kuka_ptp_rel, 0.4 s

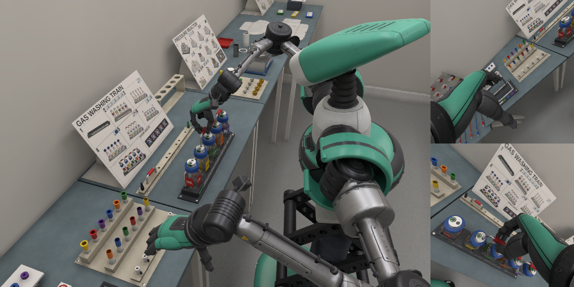R joints 121 52 -107 126 68 -80 85, 464 -138 197, -5 -2 -100, 99 -16 -5, 10, tips 15 31 124, 24 57 126, 6 56 125, -10 43 57, -22 41 52. L joints 110 107 -76 116 104 -79 -8, 378 433 298, -1 0 -100, -94 34 1, 96, tips 15 12 123, 21 -106 124, 4 -106 125, -13 -107 122, -28 -104 102. Torso joints 240. Base. Camera 231 828 908, 15 -77 -62, -98 -18 -2

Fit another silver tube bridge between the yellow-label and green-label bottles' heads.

R: PTP_REL {A1 -0.66, A2 -0.27, A3 -0.33, A4 -0.78, A5 0.21, A6 0.03, A7 -0.98}
R: GRIP(0.0)
